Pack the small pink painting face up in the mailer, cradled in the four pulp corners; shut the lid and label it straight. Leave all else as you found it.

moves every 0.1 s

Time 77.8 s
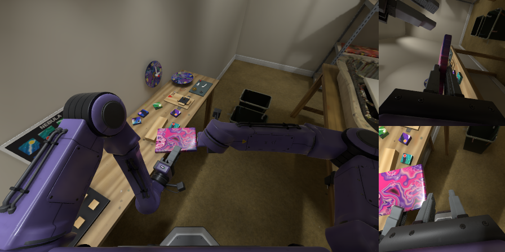C550 R519626336500587550600500502033e602577296 L489635332544501590500600499016e451555305 E500550

L506498487501508500500
hold
hold
L500500500
hold
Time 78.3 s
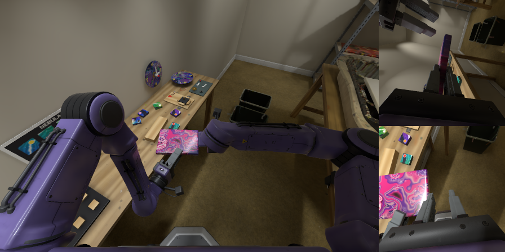C550 R519626336500587550600500502033e602577296 L490635330549500587500600500016e450555305 E500550

B499500499
B492500490
B478501474
B463502454
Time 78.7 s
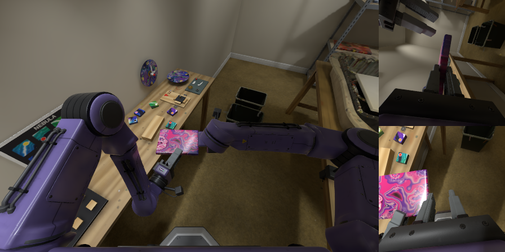C550 R519627335500587549600499501033e602577297 L491635329549501587500600499016e449555304 E500550

R503497494 L503496495 B451503441
L503496494 B444503434
B443503433
B448503438
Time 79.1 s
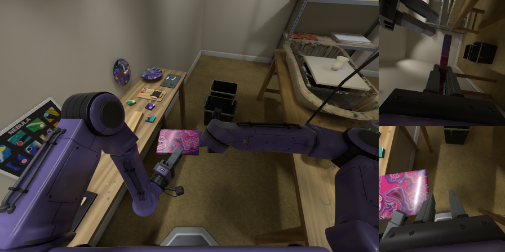C550 R519626336499587550600500502033e600577302 L490634330548500587500600500016e447555308 E500550

B458502449
B472501467
R499501503500500500500 L499501503 B486501487
R497502504 L497502504 B489500508
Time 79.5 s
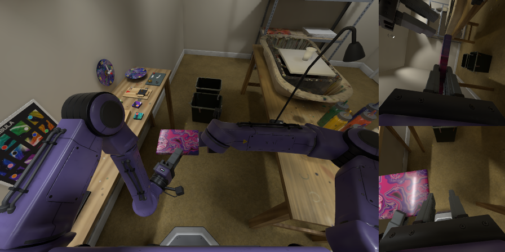C550 R519626336499586550600500502033e602577297 L490634330549500587500600500016e450555307 E500550

R497502504 L497502504 B479500529
R497500500 B464499547
L498496493 B452498560
R498495491 L498495491 B448497566
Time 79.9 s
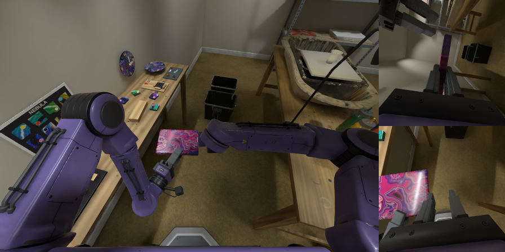C550 R519626335499587550600500502033e604577296 L490635329549501587500600499016e452555309 E500550

B450497563
B459498551
B472499534
B488500515
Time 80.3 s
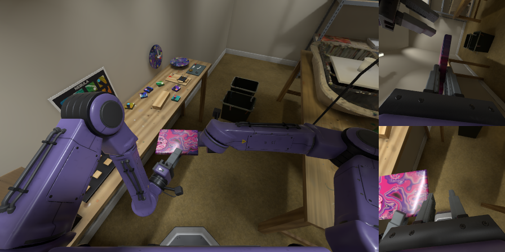C550 R519626336500586550600500501033e603577297 L490635330549500587500600500016e451555307 E500550

R502501502 L502501502 B498500508
L502501502 B502500511
B501500522
L499499500 B501500532
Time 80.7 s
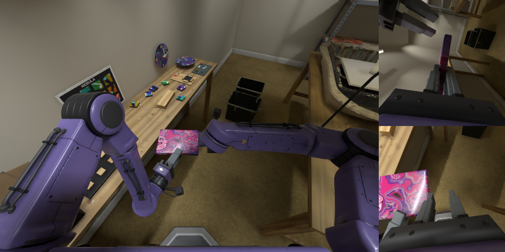C550 R519626335499587550600500502033e603577294 L490635329549501587500600499016e450555305 E500550

B500500542
B501500550
R499500501 L499500500 B501500558
B501500564
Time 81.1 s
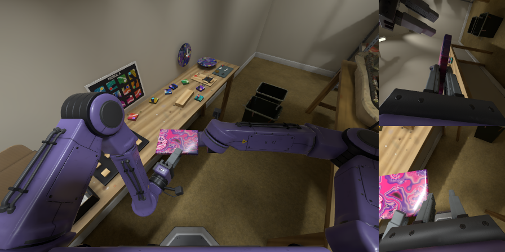C550 R519626336499587550600500502033e604577294 L490635330549500587500600500016e452555306 E500550

B501500570
L499499499 B501500576
B502500580
R499500499 B502500584
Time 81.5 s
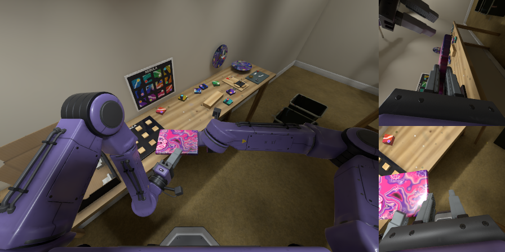C550 R519626336499587550600500502033e602577296 L490635330549500587500600500016e450555305 E500550

B502500585
B501500587
B501500587
B501500586
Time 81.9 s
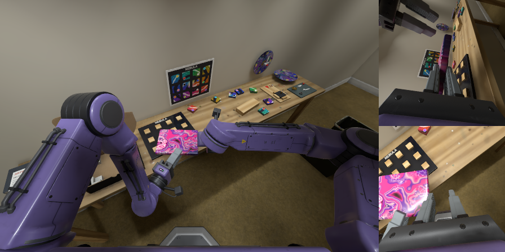C550 R518626336499587550600500502033e602577296 L490635329549500587500600500016e450555305 E500550

B502500584
B502500581
B502500577
B501500571
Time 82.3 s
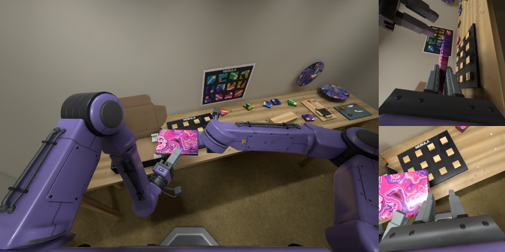C550 R519626336500587550600500502033e604577293 L490635329549500587500600500016e452555306 E500550

B501500565
B501500558
B501500551
R501500500 B501500543
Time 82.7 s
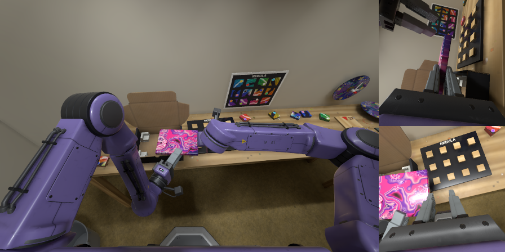C550 R519626336500587550600500502033e603577295 L490635329549500587500600500016e451555306 E500550

B501500534
L501499500 B500500524
B500500515
R502499499 L502499500
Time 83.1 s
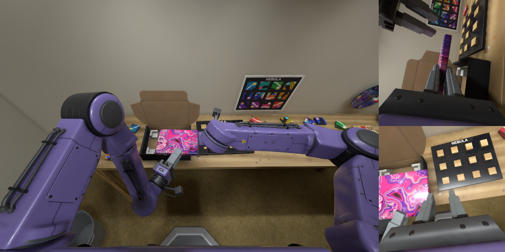C550 R519626336500587550600500502033e602577296 L490635330549500587500600500016e450555305 E500550

hold
hold
hold
hold
L500501500
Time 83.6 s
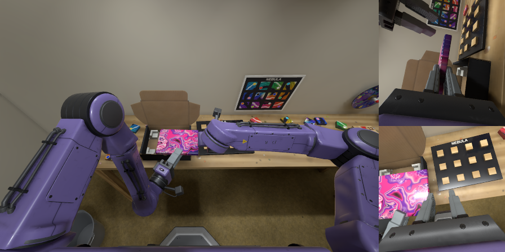C550 R519626336499587550600500502033e602577296 L490635330549500587500600500016e450555305 E500550

L500507502
L500515505
L500524507
L499529506
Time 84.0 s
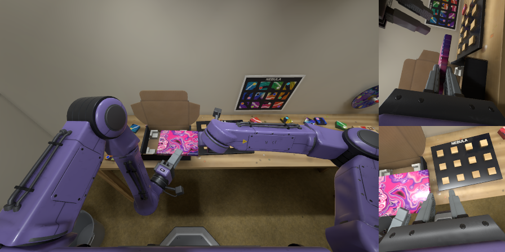C550 R519626336499587550600500502033e602577296 L490639331549500587500600500016e450560306 E500550

L499528504
L500523501
L500517500
L500512499
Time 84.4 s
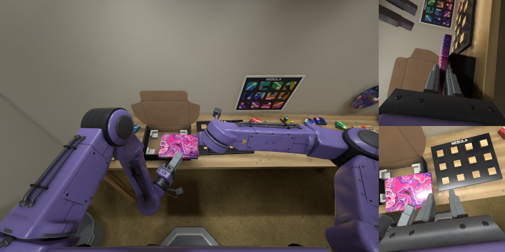C550 R519626336499587550600500502033e602577296 L490648332549500587500600500016e451568307 E500550

L500507500
L500503500500500500518
hold
hold
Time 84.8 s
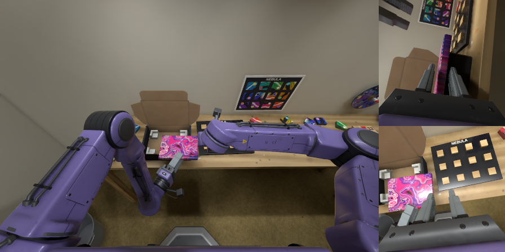C550 R519626336499587550600500502033e602577296 L490650332549500587500600500034e452570307 E500550

hold
L499500499
L497500494e494503501
L493500488e484505503
L489500480e484507503
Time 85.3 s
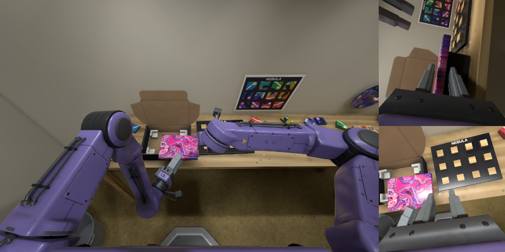C550 R519626336499587550600500502033e602577296 L489650330548500587500600500034e449571308 E500550

L486499476
L488500478
L492500484e490508501
L496500492
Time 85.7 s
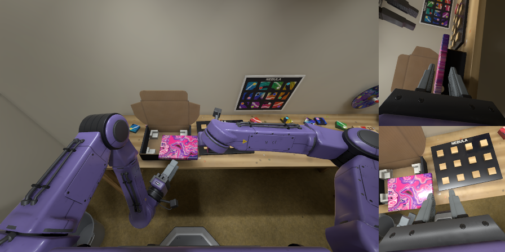C550 R519626336499587550600500502033e602577296 L485650323549500587500600500034e446574308 E500550

hold
hold
hold
hold
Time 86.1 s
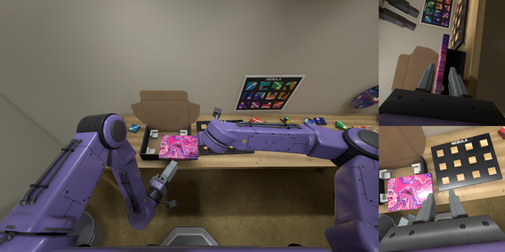C550 R519626336499587550600500502033e602577296 L485650322549500587500600500034e445574308 E500550

L503495499493498495500
L505489498484495490500
L510482497475492484500
L515478496469489480500
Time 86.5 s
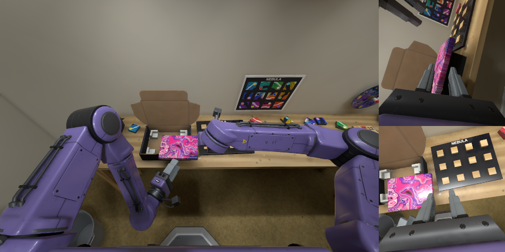C550 R519626336499587550600500502033e602577296 L487646321543512589514597480034e443568308 E500550

L524476494466487477500
L532476492466486477500
L533480493470485479500
L527484496474485482500
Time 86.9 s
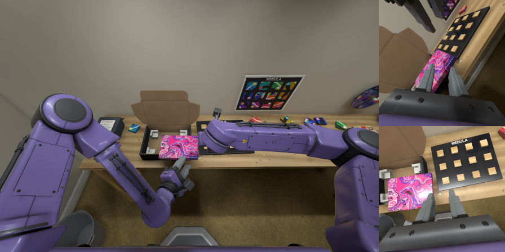C550 R519626336499587550600500502033e602577296 L497638319534537586544575450034e429560307 E500550

L510491503478485485500
R500501500 L492495510481485486500
R499508501 L470501518482483487500
R499517503 L454503524481481486500
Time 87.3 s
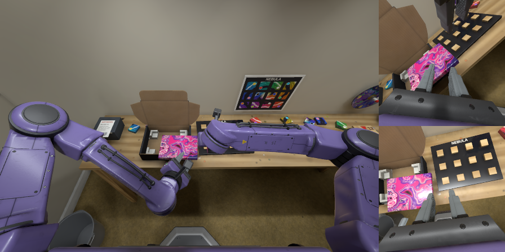C550 R519627336499587550600500502033e602577296 L493636323525553581566552446034e415564304 E500550

R499529505 L442506529479478485500
R500535506 L438506530478476484500
R500532505 L439506527477472484500
R500523503 L444506523477469485500
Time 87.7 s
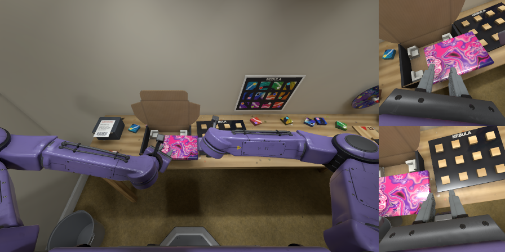C550 R519638338500587550600500502033e602583296 L472638333514570570589523460034e390567289 E500550

R500512501 L451506516477466486500
L459506511478466487500
L470504506483471490500
L479503503488479493500
